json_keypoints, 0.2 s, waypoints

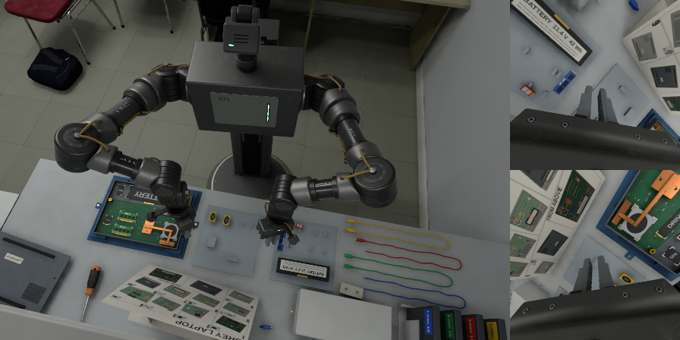R 503 -167 143, 31 6 -95, -73 -62 -28, 12. L 503 121 124, 31 -10 -95, 38 -90 22, 12. Base. Camera 774 89 1239, -43 -4 -90, -9 100 0
{"right": {"points": [465.5, -175.1, 256.6, 514.7, -157.4, 147.4, 490.9, -177.5, 138.2]}, "left": {"points": [465.5, 132.7, 237.4, 508.8, 106.7, 127.4, 496.4, 135.8, 120.3]}, "base": [0.0, 0.0, 0.000]}

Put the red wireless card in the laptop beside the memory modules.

{"right": {"points": [464.9, -174.6, 257.1, 514.2, -156.9, 148.0, 490.4, -177.1, 138.8]}, "left": {"points": [464.6, 132.8, 237.6, 508.0, 106.7, 127.6, 495.6, 135.9, 120.6]}, "base": [-29.0, -1.6, 0.119]}
